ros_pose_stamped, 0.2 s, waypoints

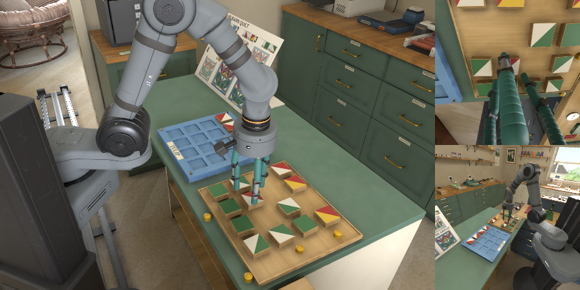R 238 -409 54, 1 0 -100, -1 -100 0, 61. Base. Camera -411 -568 671, 76 29 -58, 36 -93 0
pose: {position: {x: 0.2376, y: -0.4094, z: 0.0539}, orientation: {x: -1.000, y: 0.004, z: -0.004, w: 0.000}}
gripper: {position: 0.0609}
base: {forward: 0.0000, left: 0.0000, turn_left: 0.000}

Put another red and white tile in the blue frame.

pose: {position: {x: 0.2373, y: -0.4098, z: 0.0513}, orientation: {x: -1.000, y: 0.003, z: -0.002, w: -0.001}}
base: {forward: 0.0001, left: 0.0001, turn_left: 0.000}
